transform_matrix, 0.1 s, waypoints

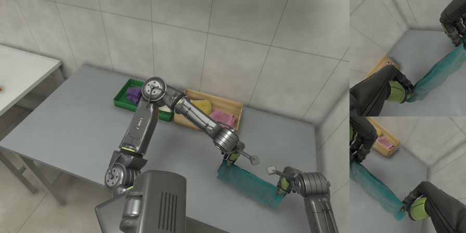R 532 -50 179, -10 -4 -99, 80 59 -10, 0, tips 16 36 125, 21 51 126, 5 51 126, -12 47 122, -28 49 109. L 444 126 180, -10 -5 -99, -94 -32 11, 2, tips 15 -34 126, 21 -51 126, 4 -51 126, -12 -47 122, -28 -49 110. Base. Camera -8 -174 972, 35 57 -74, 87 -49 3
right matrix: -0.586 0.804 -0.097 0.532 0.810 0.586 -0.041 -0.050 0.024 -0.102 -0.994 0.179; gripper: 0.000; thumb: 0.016 0.036 0.125; index: 0.021 0.051 0.126; middle: 0.005 0.051 0.126; ring: -0.012 0.047 0.122; little: -0.028 0.049 0.109
left matrix: 0.321 -0.942 -0.102 0.444 -0.947 -0.317 -0.049 0.126 0.014 0.112 -0.994 0.180; gripper: 0.002; thumb: 0.015 -0.034 0.126; index: 0.021 -0.051 0.126; middle: 0.004 -0.051 0.126; ring: -0.012 -0.047 0.122; little: -0.028 -0.049 0.110
base: 0.000 0.000 0.000

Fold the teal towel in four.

right matrix: -0.587 0.804 -0.097 0.523 0.810 0.586 -0.042 -0.042 0.023 -0.103 -0.994 0.178; thumb: 0.019 0.072 0.107; index: 0.019 0.030 0.116; middle: 0.005 0.040 0.120; little: -0.028 0.050 0.109
left matrix: 0.310 -0.945 -0.102 0.430 -0.951 -0.308 -0.036 0.131 0.003 0.108 -0.994 0.180; gripper: 0.000; thumb: 0.020 -0.073 0.107; index: 0.019 -0.031 0.117; middle: 0.005 -0.040 0.120; little: -0.028 -0.050 0.110
